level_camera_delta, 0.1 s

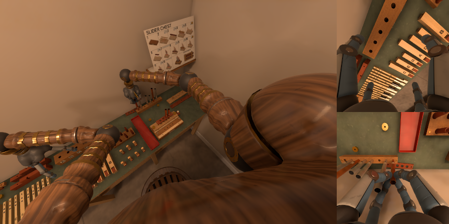R -291 764 630, -5 100 7, -99 -6 12, 13, tips 0 -16 179, 16 0 179, 0 17 180, -17 0 179. L -701 736 150, 0 100 0, 91 0 42, 195, tips 0 110 179, 110 0 179, 0 -110 179, -110 0 179. Base. Head -25 56. Camera 1715, 0 83 55, 100 0 0

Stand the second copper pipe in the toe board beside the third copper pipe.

R500498500500500500487t500508496i489500494m500488492r511500494 L500500500 B500500500 E501500
